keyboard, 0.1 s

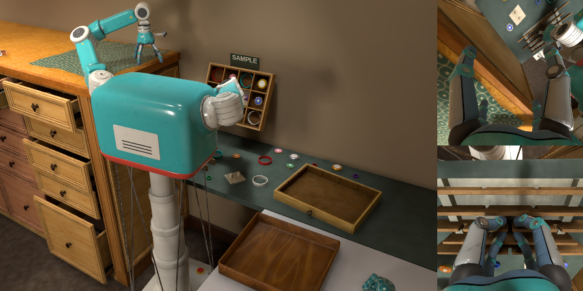R -207 984 1609, 0 100 -1, -20 1 98, 22, tips 0 -18 123, 17 0 123, 0 17 123, -17 0 123. L -340 560 1795, 0 100 0, 90 0 -43, 126, tips 0 73 123, 73 0 123, 0 -73 123, -73 0 123. Base. Camera 1021, -1 50 87, 100 2 0

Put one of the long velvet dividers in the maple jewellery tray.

R> x2 thumb 0 2 0 index -2 0 0 middle 0 -1 0 ring 3 0 0
